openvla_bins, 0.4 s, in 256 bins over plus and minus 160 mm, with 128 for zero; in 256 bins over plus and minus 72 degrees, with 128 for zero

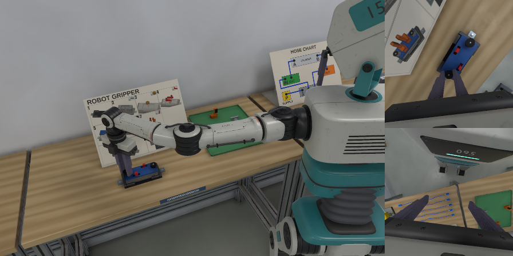R 557 -174 1124, 5 81 59, -100 3 5, 128. L -265 172 1177, 5 81 59, 87 25 -42, 25. Base. Camera 868, -5 -81 -59

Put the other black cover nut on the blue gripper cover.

128 128 128 128 128 128 255 128 129 127 133 202 182 32 128 128 128
